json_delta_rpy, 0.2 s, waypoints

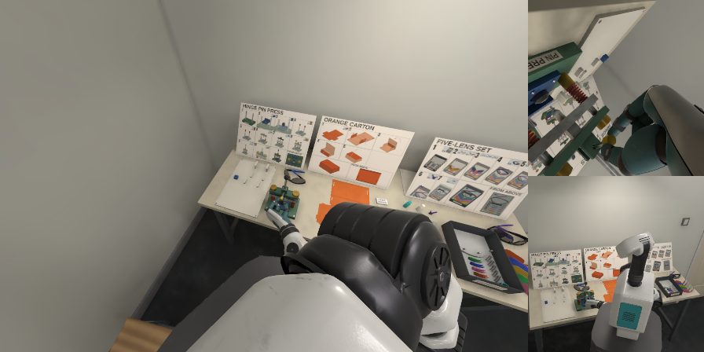R 285 -358 137, 54 -84 0, 81 52 -26, 2, tips 17 35 124, 17 58 126, 7 45 63, -10 43 56, -22 41 51. Base. Head -41 51. Camera 45 -55 763, 47 -42 -78, -66 -75 0

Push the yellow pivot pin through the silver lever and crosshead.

{"arm": {"position": {"x": 1.4, "y": -1.5, "z": -0.2}, "grip": 0.00, "thumb": {"thumb_x": 0.7, "thumb_y": 16.9, "thumb_z": -6.0}, "index": {"index_x": 2.1, "index_y": -16.9, "index_z": -6.9}, "middle": {"middle_x": 0.0, "middle_y": 0.0, "middle_z": -0.1}, "ring": {"ring_x": -0.1, "ring_y": 0.3, "ring_z": -0.2}, "little": {"little_x": 0.4, "little_y": 0.0, "little_z": 0.0}}, "base": {"forward": 0.1, "left": 0.0, "turn_left": 0.0}}
